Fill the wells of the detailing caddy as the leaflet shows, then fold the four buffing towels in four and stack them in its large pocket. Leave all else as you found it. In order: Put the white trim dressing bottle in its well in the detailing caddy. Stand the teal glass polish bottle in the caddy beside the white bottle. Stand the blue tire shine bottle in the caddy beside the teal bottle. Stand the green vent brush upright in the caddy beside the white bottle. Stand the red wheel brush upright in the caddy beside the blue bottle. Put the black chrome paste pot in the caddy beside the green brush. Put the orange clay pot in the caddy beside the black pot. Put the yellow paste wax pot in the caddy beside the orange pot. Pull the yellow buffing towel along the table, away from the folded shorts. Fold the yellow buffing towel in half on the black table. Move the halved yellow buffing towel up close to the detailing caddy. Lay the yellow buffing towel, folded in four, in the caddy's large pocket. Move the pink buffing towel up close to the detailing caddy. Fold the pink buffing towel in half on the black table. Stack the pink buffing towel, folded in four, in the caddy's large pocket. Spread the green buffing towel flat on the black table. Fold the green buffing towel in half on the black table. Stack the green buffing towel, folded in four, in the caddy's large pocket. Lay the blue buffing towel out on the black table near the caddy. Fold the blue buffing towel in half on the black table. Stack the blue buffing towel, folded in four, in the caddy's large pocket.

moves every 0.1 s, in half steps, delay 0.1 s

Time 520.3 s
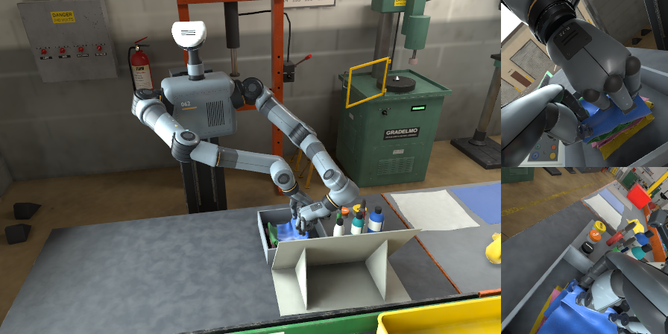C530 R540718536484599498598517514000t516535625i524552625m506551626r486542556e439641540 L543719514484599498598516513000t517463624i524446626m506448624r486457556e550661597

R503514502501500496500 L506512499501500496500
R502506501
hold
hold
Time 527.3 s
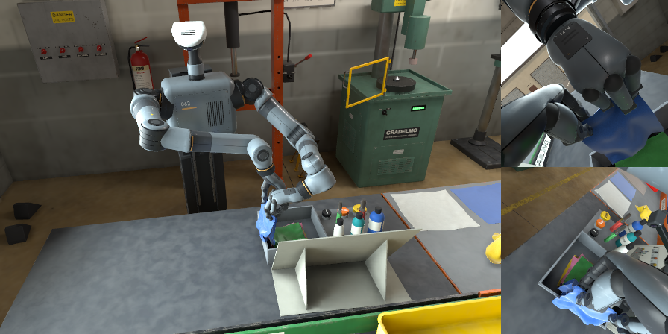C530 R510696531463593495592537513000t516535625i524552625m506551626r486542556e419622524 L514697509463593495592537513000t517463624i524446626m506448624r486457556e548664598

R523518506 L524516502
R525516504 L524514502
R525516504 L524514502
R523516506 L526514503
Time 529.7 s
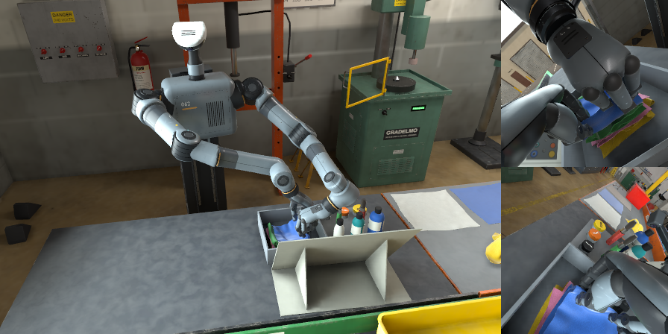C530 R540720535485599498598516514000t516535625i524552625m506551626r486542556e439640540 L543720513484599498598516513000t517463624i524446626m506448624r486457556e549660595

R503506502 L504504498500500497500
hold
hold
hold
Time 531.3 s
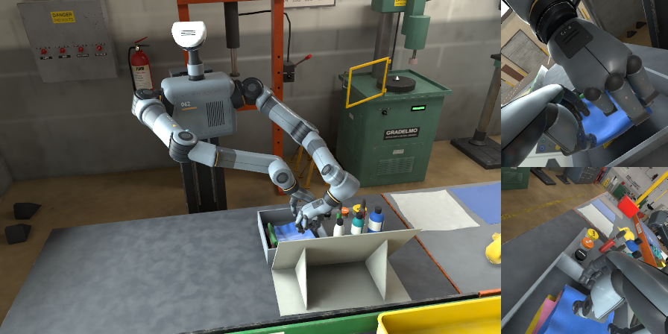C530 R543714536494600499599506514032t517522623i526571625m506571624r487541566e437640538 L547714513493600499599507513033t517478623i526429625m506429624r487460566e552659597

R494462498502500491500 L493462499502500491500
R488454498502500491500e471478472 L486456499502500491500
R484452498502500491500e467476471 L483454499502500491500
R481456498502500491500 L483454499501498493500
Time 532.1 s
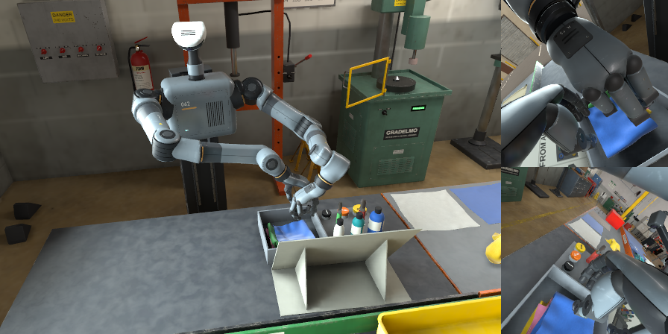C530 R539697535505600500599495514032t517523623i526571625m506571624r487541566e425634529 L542698513505600501599495513033t517478623i526429625m506429624r487460566e555654599

hold
L500500500
R498500499t500496500i500503500m500503500 Lt500503500i500497500m500497500
R491498498t500491500i501509500m500509500 L498496499t500509500i501491500m500491500
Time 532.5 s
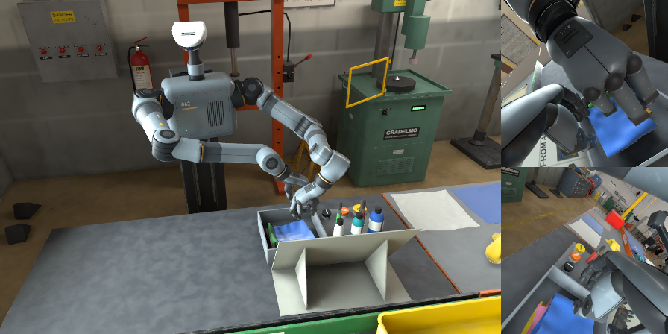C530 R539697536505600501599495514032t517522623i526572625m506571624r487541566e425633528 L543698513505600501599495514033t517478623i526429625m506429624r487460566e555654599

R481496498t500486500i501514500m500514500 L500494500t500514500i501486500m500486500
R467494497499502502500t500483500i502517500m500517500 L500492500499500502500t500517500i502483500m500483500
R454492497499502504500t500481500i502517500m500518500 L500488500499500504500t500518500i502482500m500482500
R447490496t500482500i502517500m500518500 L500486500499500504500t500518499i502482500m500482500
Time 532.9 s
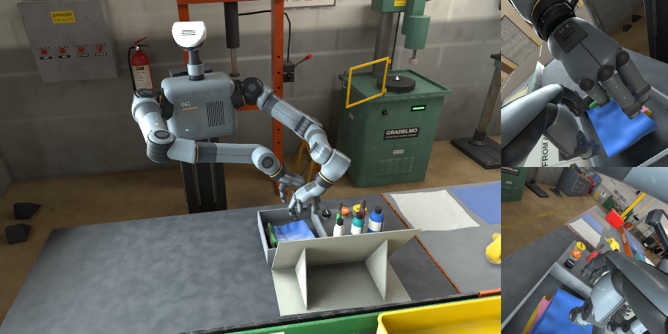C530 R534696535504600500599496513064t517507624i527588625m506587625r487541566e421633526 L543696513504600500599496514064t517493624i527413625m506413624r487460566e555654599

R445488495500500503500t500483498i501513499m500517500e457482481 L500484500499500504500t500517498i501487499m500483500
R445490495501502506500 L500486500i501493499
R444490496501502506500i501505499 L502486501500500503500i500495499
R444490496501500506500 L502484501499500504500
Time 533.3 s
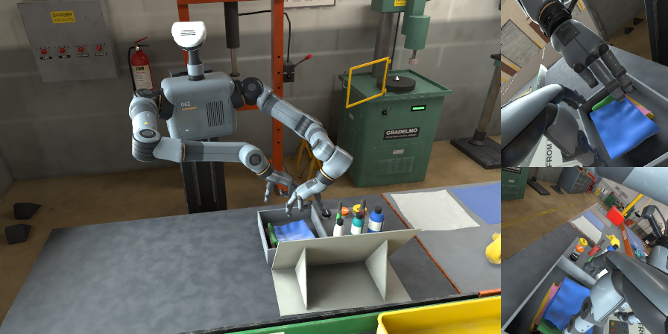C530 R522694534501600500599499512096t517488622i529603624m506606625r487541566e411630522 L543693513501600500599499514096t517512622i529397624m506394625r487460566e556653599

R445488495499500504500 L500482500499498504500
R444488493499502504500 L497482500499496504500e507490501
R444490493501504506500 L494480501499496504500
R441490491501506506500 L492476501499494504500
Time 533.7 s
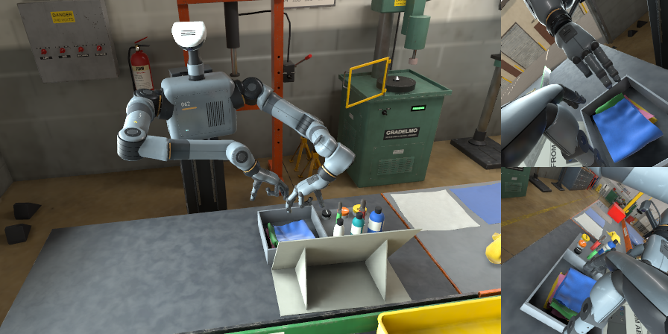C530 R509691533498600500599502511096t517487622i529606623m506607625r487541566e399627520 L542689513498600500599502515096t517513622i529395624m506393625r487460566e557652599

R440490488499508504500 L486476502499490507500
R437488486499510502500 L480476502499486504500
R435490482500514500500e435482504 L478476503499482504500
R433492478500518500500e434486509 L473474504499480504500
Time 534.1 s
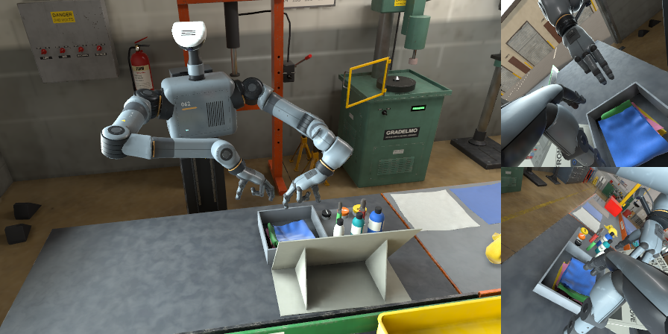C530 R496689530497600499600503504096t517487622i529606623m506607625r487541566e387625520 L539684513494600498597506524096t517513622i529395624m506393625r487460566e558652602

R432490473500522500500e430492513 L468478505498478503500
R431492471501524498500e429492518 L463480504499476502500
R433492469501526498500 L459484503499476502500
R431490468501526498500 L456488501498474503500
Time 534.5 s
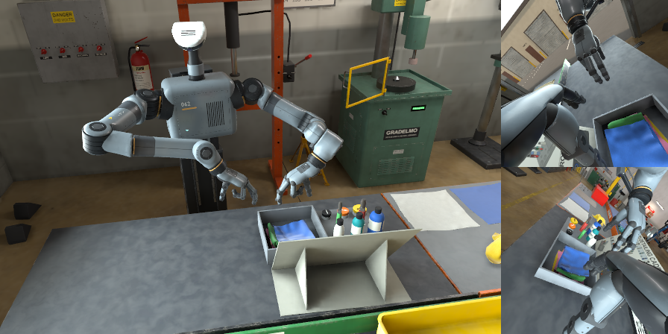C530 R481687524498600500599502486096t517487622i529606623m506607625r487541566e371622523 L532679513493600497591508540096t517513622i529395624m506393625r487460566e559653607

R431494471498526499500 L452492503498474503500
R431494471498526499500 L449496503498474503500
R430492472500526497500 L448500502498474503500
R430494472500526497500 L448502502498474503500
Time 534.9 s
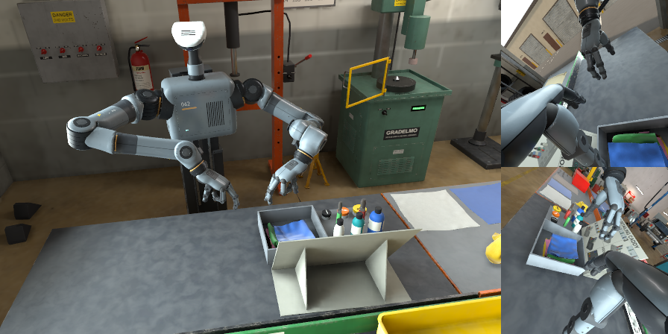C530 R466685517500600500594500467096t517487622i529606623m506607625r487541566e356621530 L521678514492599494581510558096t517513622i529395624m506393625r487460566e559656612

R430496472498526499500 L446502500498476503500
R430498475498524499500 L446502500496476502500
R429500477498524499500 L446502500497474500500
R429500477497526498500 L446504503499474502500
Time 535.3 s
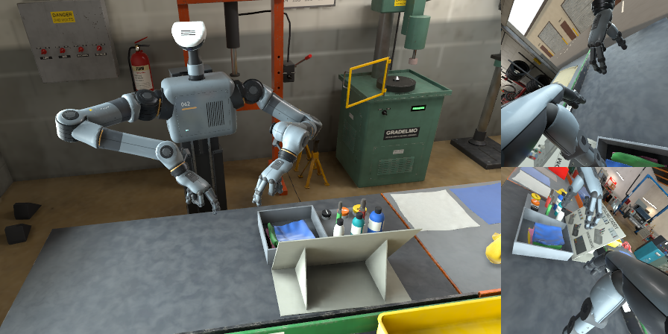C530 R450685512502600499586498449096t517487622i529606623m506607625r487541566e343617540 L509678514492599490568512572096t517513622i529395624m506393625r487460566e558659615

R428500475497526498500 L445504502498474503500
R428500478497526498500 L445502502496474502500
R429500477497526498500 L446502500496476502500
R429502477498524496500 L446504500498476503500
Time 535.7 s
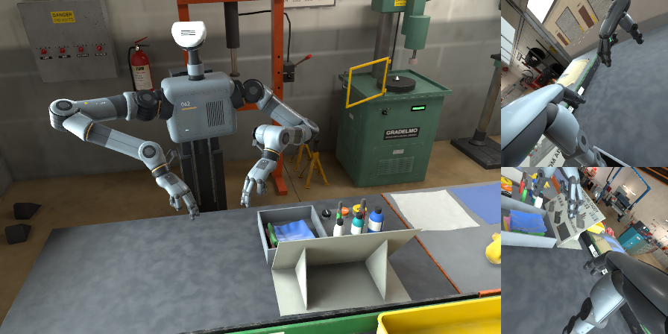C530 R435684507503600496574495433096t517487622i529606623m506607625r487541566e333612551 L497679514493599487553514584096t517513622i529395624m506393625r487460566e555664615

R429502477500524497500 L448502502498474503500
R431500478498526499500 L449502500496474502500
R437500480497524498500 L452502500497478500500
R453500485498516499500 L464500500499484502500
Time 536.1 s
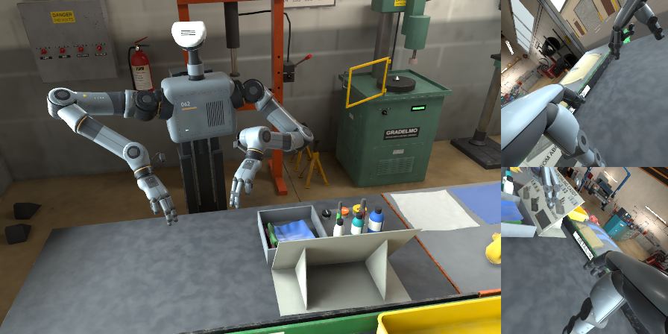C530 R419684501505600494560492420096t517487622i529606623m506607625r487541566e328605562 L486679514494599484535517592096t517513622i529395624m506393625r487460566e549670611

R470500489500510500500 L477500500499490502500
R487500494500506500500 L490502500500494500500
L500500500500498500500
L502500501
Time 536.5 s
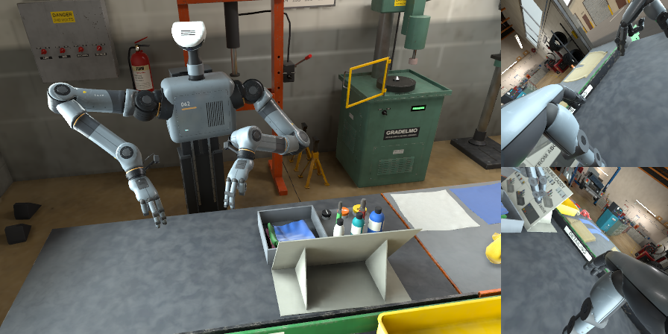C530 R414684500505600493554491416096t517487622i529606623m506607625r487541566e327602566 L481679514495598483529517594096t517513622i529395624m506393625r487460566e544673608

hold
hold
hold
hold
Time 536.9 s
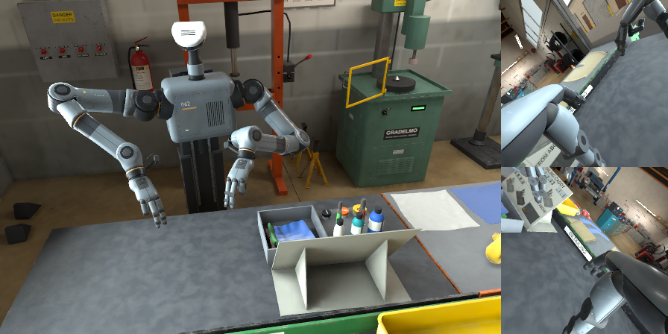C530 R414684500505600493554491416096t517487622i529606623m506607625r487541566e327602566 L481679514495598483529517594096t517513622i529395624m506393625r487460566e545673608

hold
hold
hold
hold
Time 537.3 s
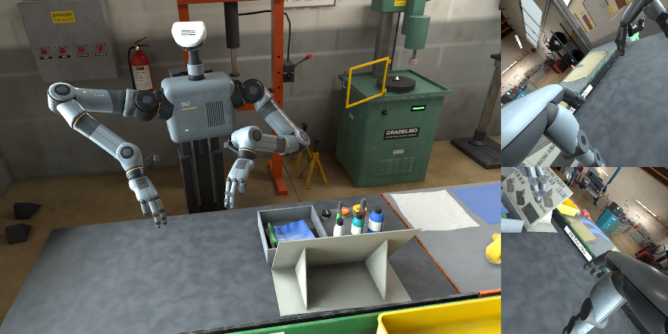C530 R414684500505600493554491416096t517487622i529606623m506607625r487541566e327602566 L482679514495598483529517594096t517513622i529395624m506393625r487460566e545673608

hold
hold
hold
hold
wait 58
done
